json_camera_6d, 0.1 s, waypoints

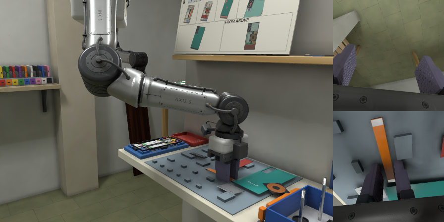R 155 162 695, -1 98 21, 80 -12 58, 21. L -140 -85 1368, -1 98 21, -11 -21 97, 94. Base. Camera 314, 1 -98 -21
{"right": {"position": [0.155, 0.162, 0.695], "rotation": [-0.597, -0.170, 0.784, 0.802, -0.120, 0.585], "gripper": 0.021}, "left": {"position": [-0.140, -0.085, 1.368], "rotation": [-0.993, 0.014, -0.114, -0.115, -0.205, 0.972], "gripper": 0.094}, "base": [0.000, 0.000, 0.000]}

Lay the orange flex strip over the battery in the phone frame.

{"right": {"position": [0.156, 0.162, 0.695], "rotation": [-0.603, -0.177, 0.778, 0.797, -0.116, 0.592], "gripper": 0.020}, "left": {"position": [-0.140, -0.084, 1.368], "rotation": [-0.993, 0.014, -0.114, -0.115, -0.205, 0.972], "gripper": 0.094}, "base": [0.000, 0.000, 0.000]}
